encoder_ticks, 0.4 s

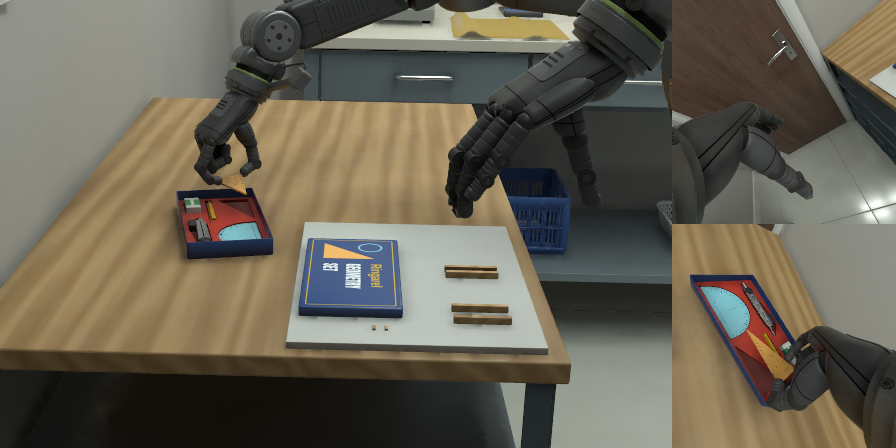R joints 95 48 -114 68 109 -45 -13, 632 -313 41, -13 -4 -99, 88 45 -14, 17, tips 14 18 91, 14 59 92, 6 37 55, -8 35 49, -18 34 45. L joints 16 99 2 123 86 -70 36, 437 365 236, 0 0 -100, -100 0 0, 81, tips 13 10 103, 18 -89 104, 3 -90 105, -11 -90 102, -24 -88 86. Torso joints 699. Base. Camera 673 1121 486, -12 -94 -33, -99 12 2
3133,2590,754,2818,3289,1539,1903,17,14,18,91,14,59,92,6,37,55,-8,35,49,-18,34,45,2231,3170,2072,3453,3029,1255,2456,81,13,10,103,18,-89,104,3,-90,105,-11,-90,102,-24,-88,86,699,0,0,2048

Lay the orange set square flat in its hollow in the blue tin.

3126,2585,756,2809,3288,1542,1893,14,14,19,90,15,55,90,6,37,55,-8,35,50,-17,34,45,2230,3170,2073,3452,3029,1255,2456,81,13,10,103,18,-89,104,3,-90,105,-11,-90,102,-24,-88,86,699,0,0,2048
